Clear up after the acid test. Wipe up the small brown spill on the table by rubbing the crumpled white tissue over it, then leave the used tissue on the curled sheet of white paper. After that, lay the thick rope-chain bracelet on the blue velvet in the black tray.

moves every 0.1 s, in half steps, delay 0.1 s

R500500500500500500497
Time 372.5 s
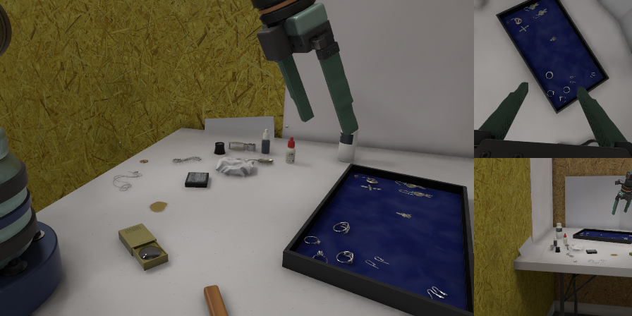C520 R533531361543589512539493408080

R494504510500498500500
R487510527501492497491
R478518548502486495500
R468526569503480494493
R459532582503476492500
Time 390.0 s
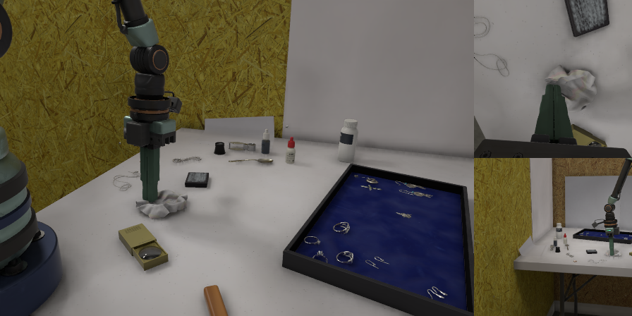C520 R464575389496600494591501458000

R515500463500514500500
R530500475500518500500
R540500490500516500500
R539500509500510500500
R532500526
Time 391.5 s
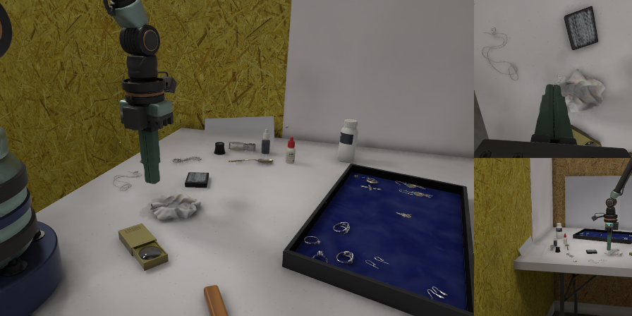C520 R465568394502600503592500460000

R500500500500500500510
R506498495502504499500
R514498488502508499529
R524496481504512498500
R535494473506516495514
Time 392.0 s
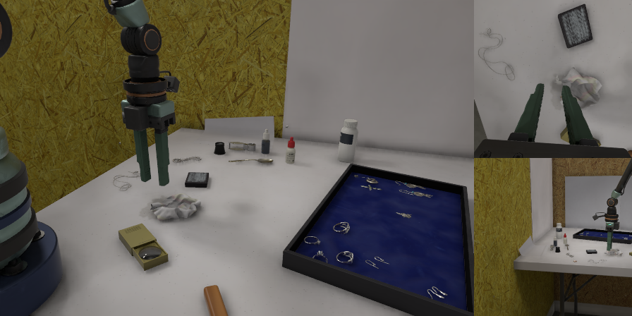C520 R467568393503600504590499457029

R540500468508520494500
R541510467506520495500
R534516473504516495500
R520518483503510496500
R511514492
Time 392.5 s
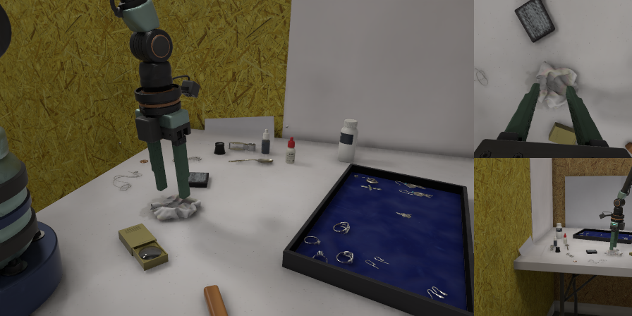C520 R476570385508599509582498443043

hold
R502500499500500500500
hold
hold
R502504499
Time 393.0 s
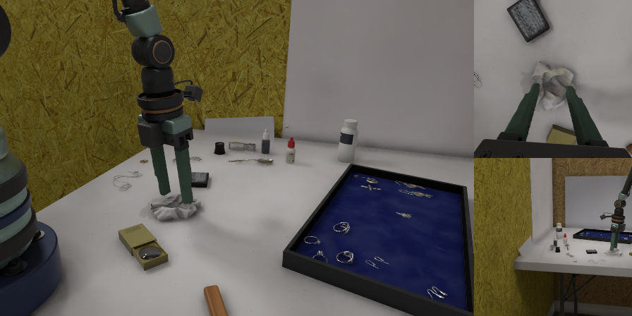C520 R477571385509599509581498442043

R502508499
R500510500
R500510500
R500510500500502500500
R500510500
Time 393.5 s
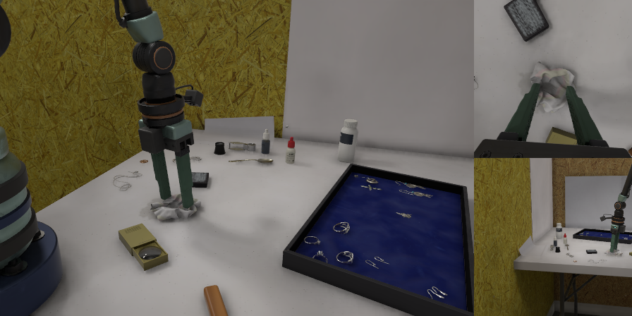C520 R478573384509599509581498442043

R500510500
R500510500
R500510500
R500510500
R500510500
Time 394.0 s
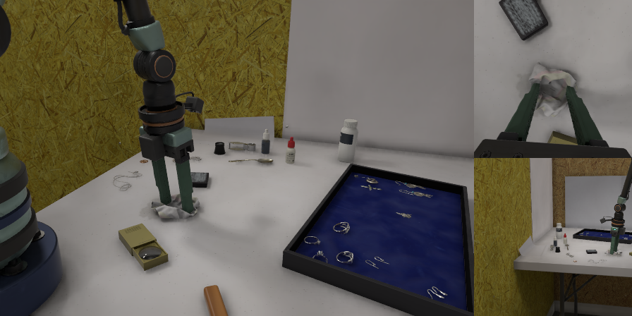C520 R478576384509599509581498441043

R500500500
R502500499500500500503
hold
hold
hold
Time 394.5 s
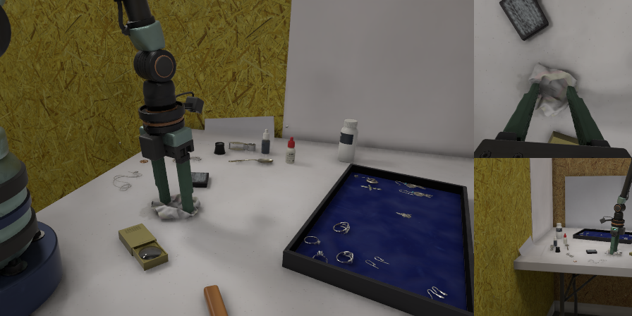C520 R478576384508599509581498441045

hold
R500500500502500499490
R500502500502500499490
R500502500500500500490
R502502499500500500490
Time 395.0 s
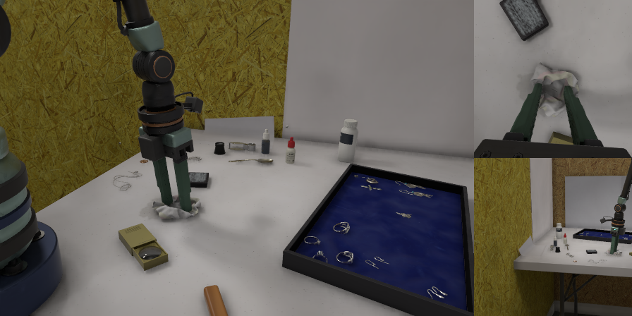C520 R478576385509599509581498441035

R502502499500500500490
hold
R501502497500500500490
R502502499500500500490
R502502499500500500493
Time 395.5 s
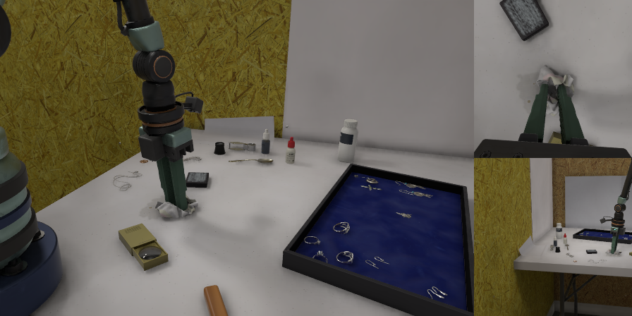C520 R478576385509599509581498441015

hold
hold
hold
hold
R501502497500500500503
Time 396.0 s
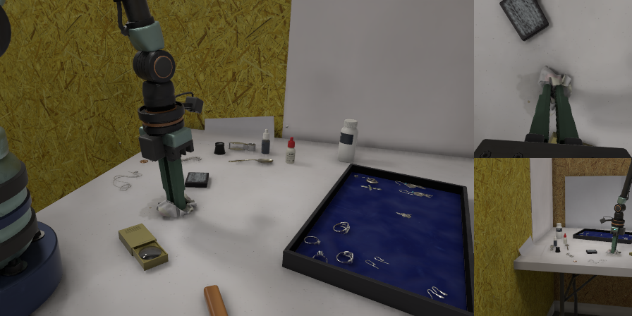C520 R478576385509599509581498441007

R501502497500500500495
hold
R500502500500500500495
R500502500500500500495
hold
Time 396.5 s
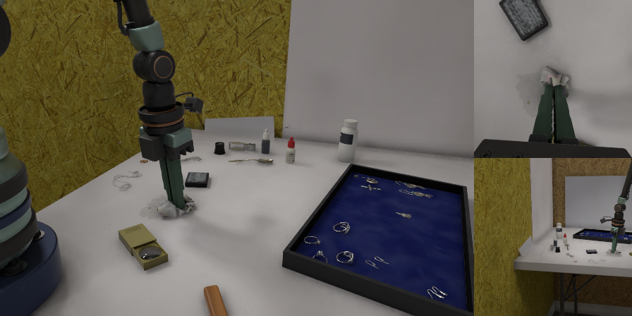C520 R478576384509599509581498441002

hold
hold
hold
hold
hold
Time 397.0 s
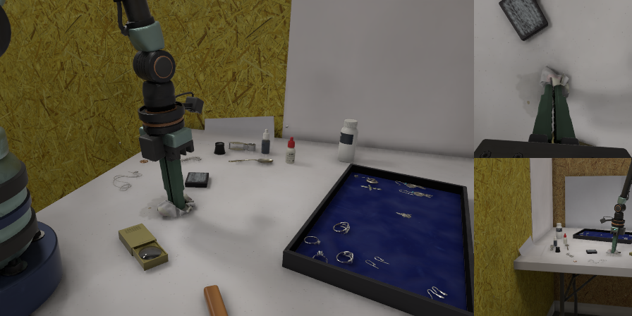C520 R478576384509599509581498441002

hold
hold
hold
hold
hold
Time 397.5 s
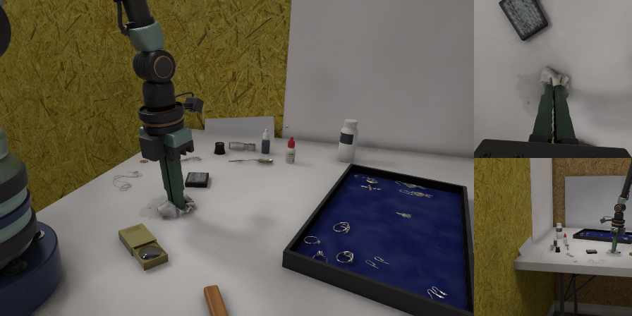C520 R478576384509599509581498441002

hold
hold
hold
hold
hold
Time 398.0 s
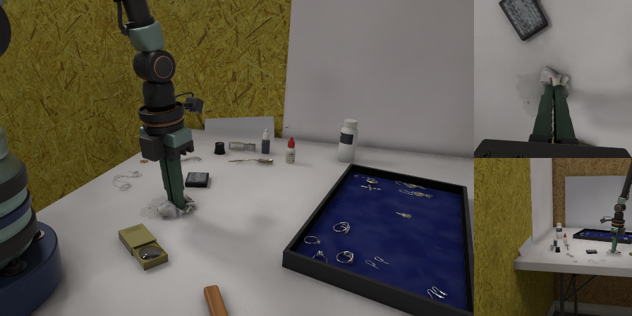C520 R478576384509599509581498441002

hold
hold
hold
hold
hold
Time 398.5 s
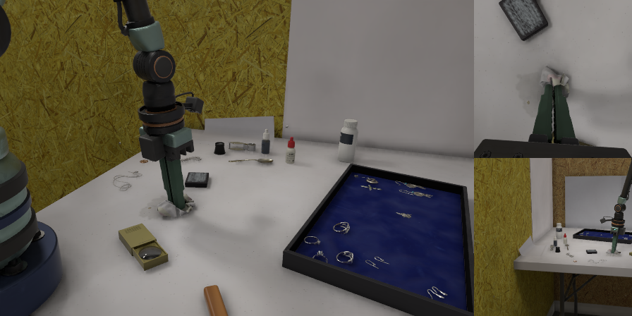C520 R478576384509599509581498441002

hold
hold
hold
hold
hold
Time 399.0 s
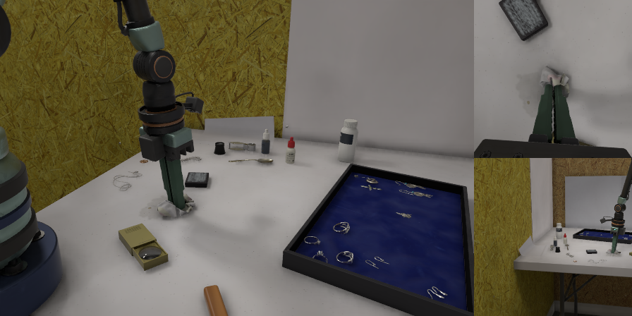C520 R478576384509599509581498441002

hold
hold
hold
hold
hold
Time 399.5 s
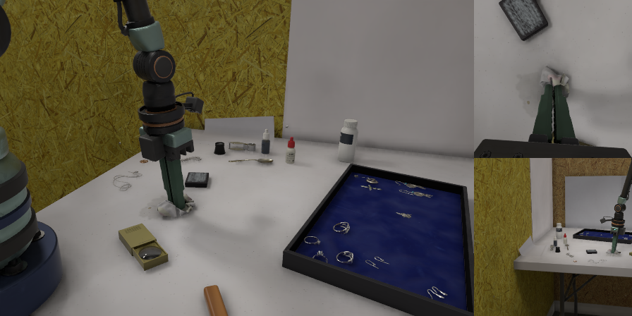C520 R478576384509599509581498441002

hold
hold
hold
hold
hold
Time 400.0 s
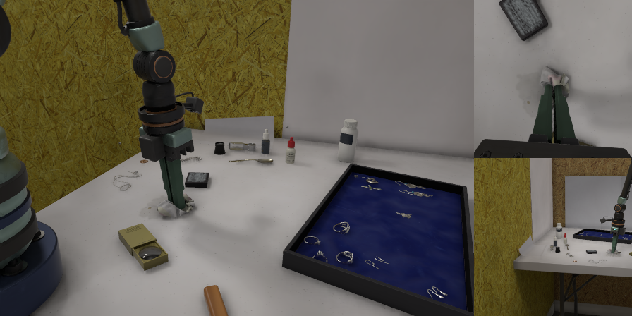C520 R478576384509599509581498441002

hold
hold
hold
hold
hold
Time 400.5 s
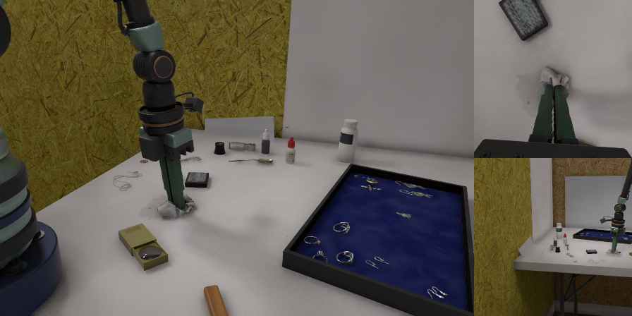C520 R478576384509599509581498441002

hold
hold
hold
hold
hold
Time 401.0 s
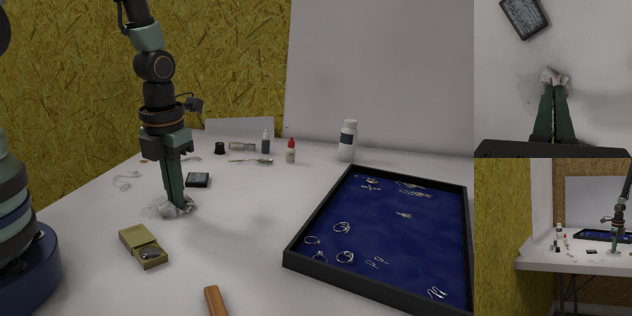C520 R478576384509599509581498441002

R501496502500498500500
R501480506
R502460517503496496500
R505440531506494495500
R509434547511490490500
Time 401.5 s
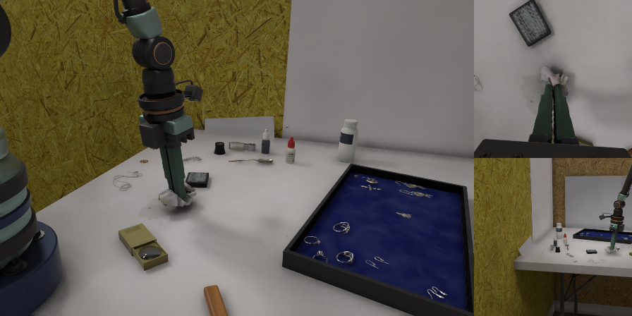C520 R478570387510599511582498443002

R512442566515488485500
R513456568518488486500
R510470554514492488500
R504482534510496493500
R502492517505498497500
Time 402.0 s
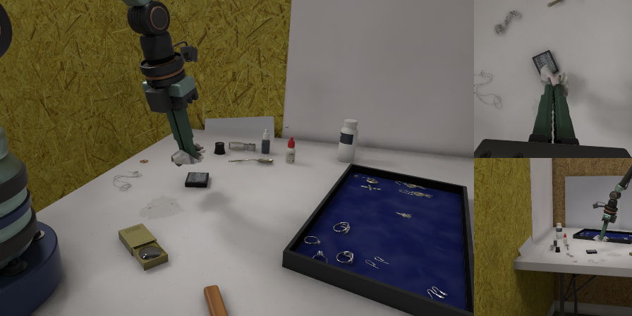C520 R481557402519595525587495450002

hold
R498500501
hold
hold
hold
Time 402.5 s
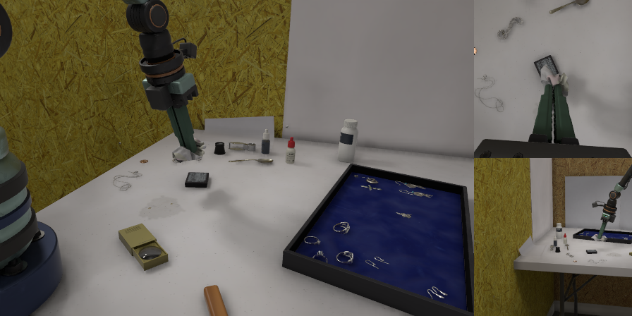C520 R481556403520594526587495451002

R493508490495500503500
R483518480489498508500
R471532466482498514500
R463544456477500517500
R463558454476500519500
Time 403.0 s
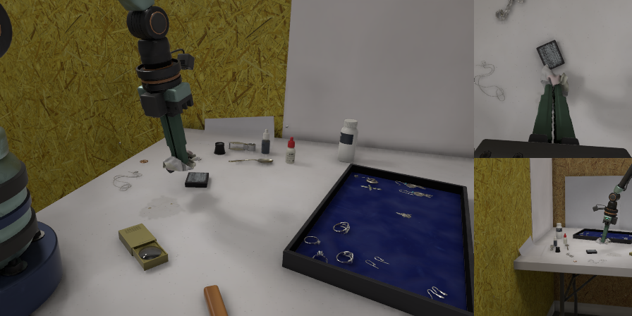C520 R476561398513598516588497452002

R465566459477498517500
R475556470486498512500
R485538481492500506500
R487520484
R488506481
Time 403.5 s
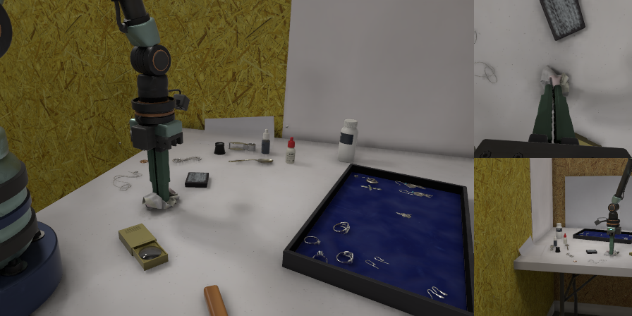C520 R469576389501600502588500452002

R493500474500504500500
R503500471500510500500
R514500479500512500500
R521498489500510500500
R522498502
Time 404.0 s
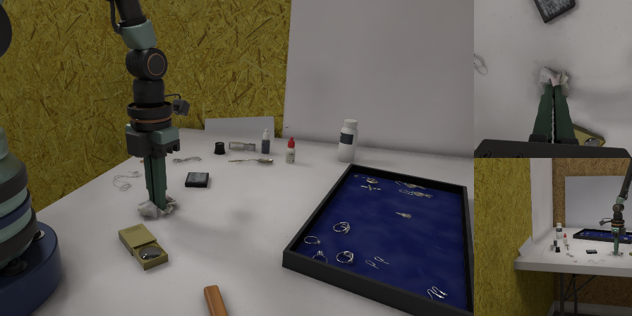C520 R470576383502600502585500447002

R515498517
R502500526500494500500
R489500531500488500500
R476500524500486500500
R468500512500486500500
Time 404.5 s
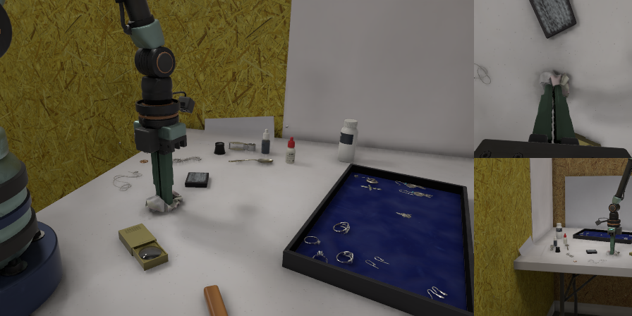C520 R471576388501600502587500450002

R470500498500490500500
R478500484
R492500477500504500500
R510498477500510500500
R526498484500512500500
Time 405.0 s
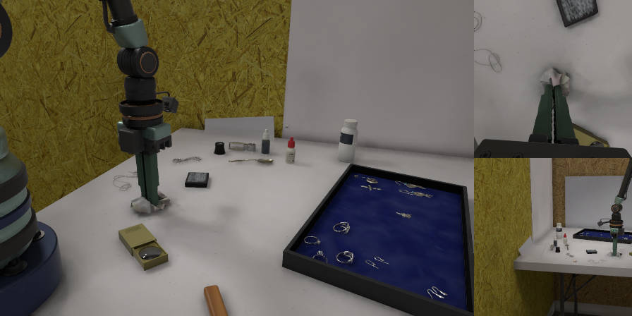C520 R466576386501600502589500453002

R533500494498512501500
R532500510498508501500
R528498524502504499500
R519484524503500496500
R510468524508496494500
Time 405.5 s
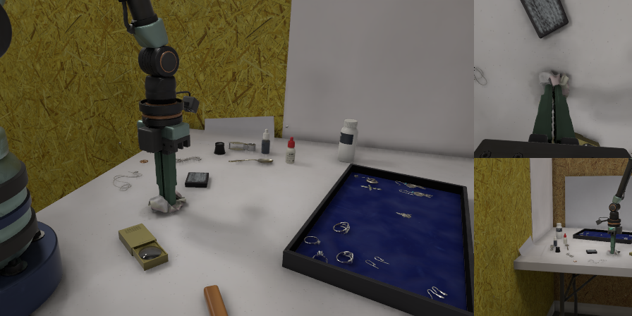C520 R474575387501600502585500447002

R510450536514494488500
R512438550518492484500
R513440559522490482500
R513452559523492483500
R511466546518494486500
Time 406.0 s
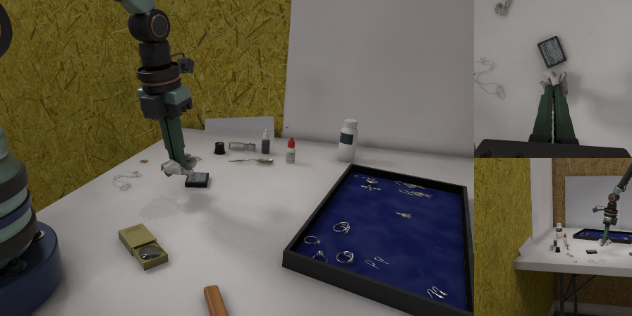C520 R477560400514597518588496453002

R508478532513496491500
R502490517506498495500
hold
R498500501502500499500
hold
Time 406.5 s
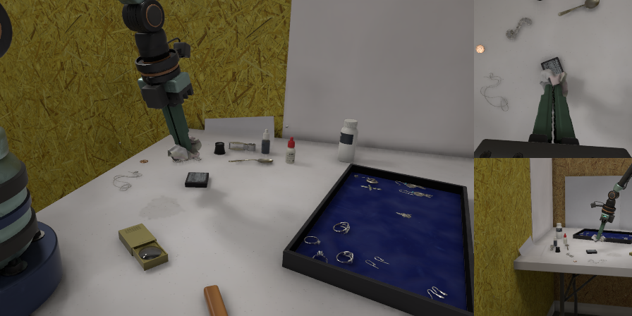C520 R478556405519595527589495455002

hold
hold
hold
R505500518502498499500
R510498537504496498500
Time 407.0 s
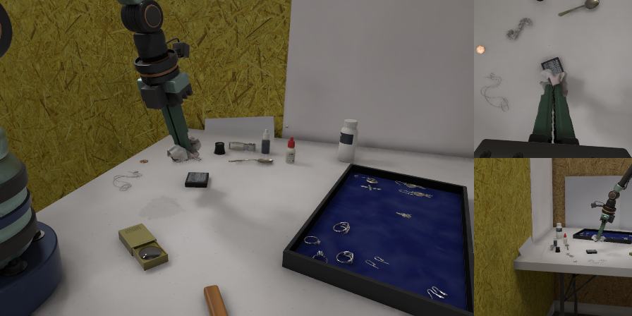C520 R478556406519594527589495455002

R517496559507494496500
R524494576510494493500
R526494588511492492500
R527494594513492491500
R525494595514494493500
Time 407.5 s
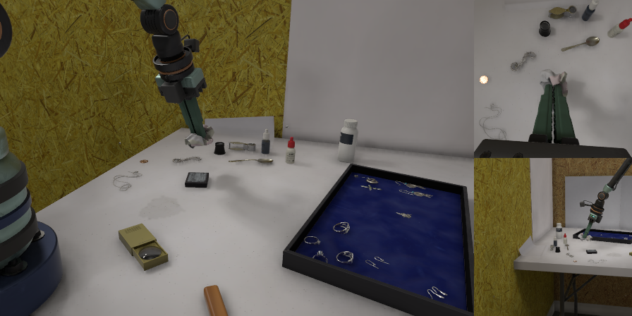C520 R484555425522591536591494460002

R526494597514494493500
R527494594514494493500
R527494594514494493500
R527492594516496492500
R528492596516496492500
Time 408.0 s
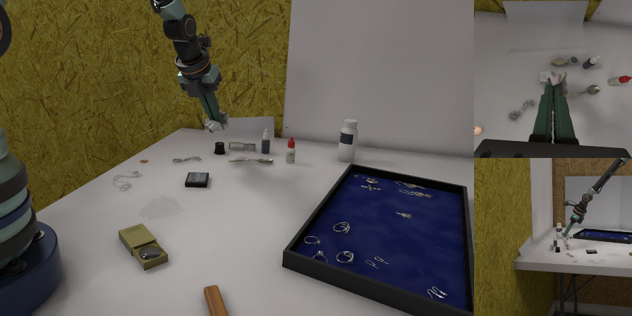C520 R492553451526584548593492464002

R528494596514496493500
R527496594514496493500
R526504593514496493500
R524518589512498494500
R519544571511498494500
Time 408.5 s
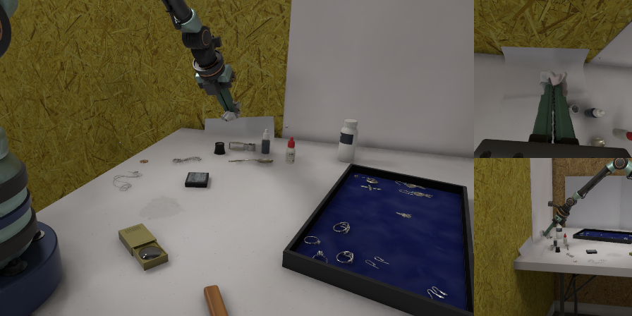C520 R499553477529575559594490466002

R514568549507498496500
R508576528
R503566514
R501546506
R501528502
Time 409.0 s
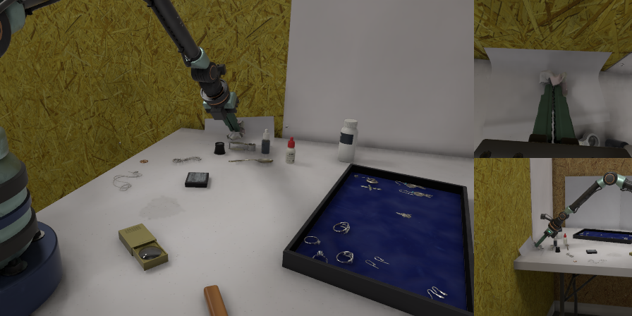C520 R502570487530572562594490467002

hold
R500504500
hold
hold
hold
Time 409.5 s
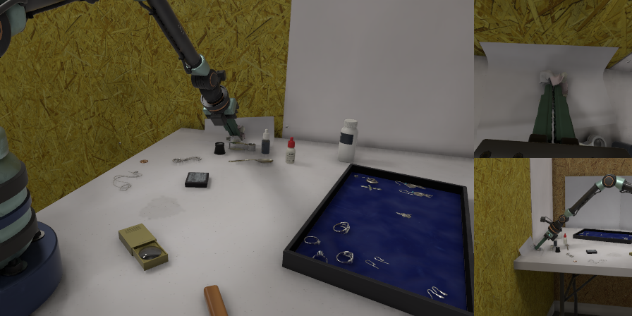C520 R502573488530572562594490467002

R500500500500500500540
R500500500500500500540
R500500500500500500539
hold
R499496498
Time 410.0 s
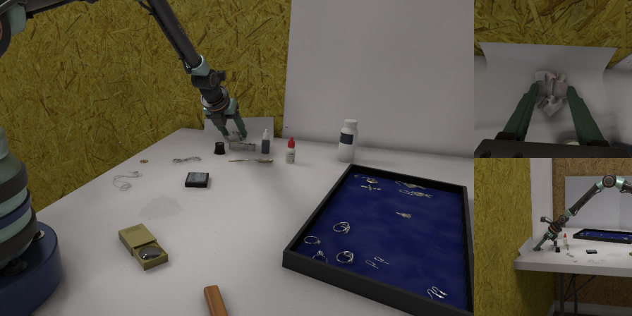C520 R502573488530572562594490467046

R499484494
R495466491
R491446482
R482432471
R468438451498498501500
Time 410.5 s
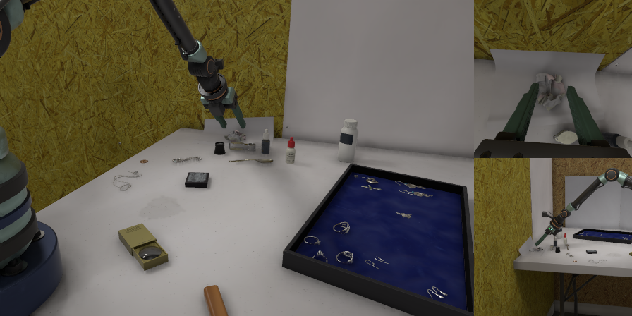C520 R500564484530572563594490467046

R454456438496498502503
R447478428495498503500
R441496425495496503500
R438506424495496503500
R438510424493496504503
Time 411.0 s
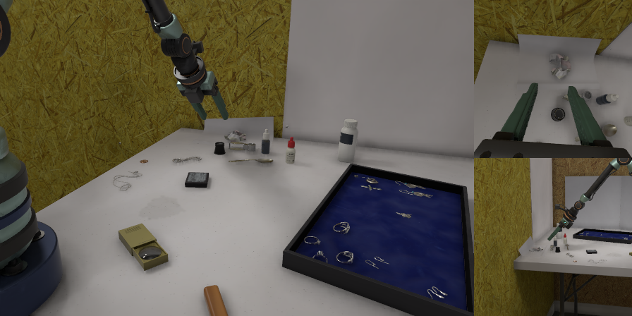C520 R487556466527574561595490469049

R441516425493496504500
R442526429495494503500
R453544441495496503500
R466558457495496503500
R478554475
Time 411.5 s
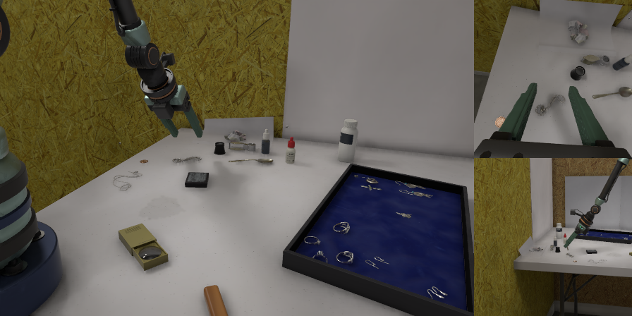C520 R473563448523578558596491474052

R490540489
R495522496
hold
hold
hold
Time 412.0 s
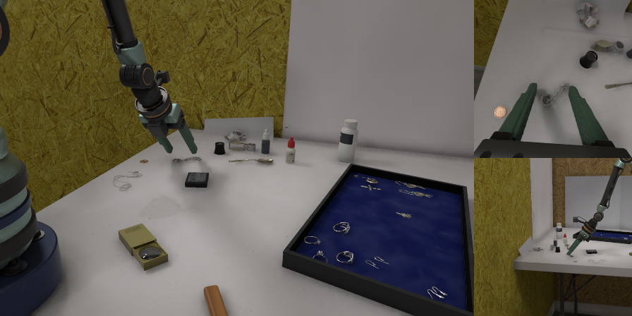C520 R470571445522578558596491474052

R501502502
R502504504
R500508504
R500510504
R502508504498500501500
